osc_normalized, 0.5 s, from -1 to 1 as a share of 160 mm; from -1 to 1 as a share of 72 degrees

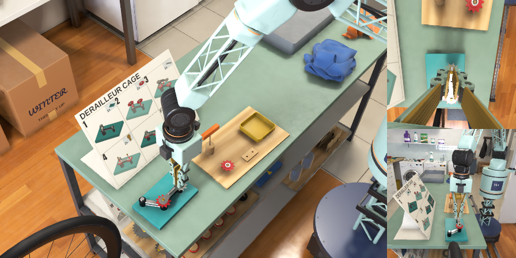R 704 -496 88, 0 0 -100, 10 100 0, 6. Camera 1329 122 1385, -48 -43 -77, -68 74 1

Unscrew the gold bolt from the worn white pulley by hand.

[0.000, 0.000, 0.000, 0.000, 0.000, 0.426, 1.00]
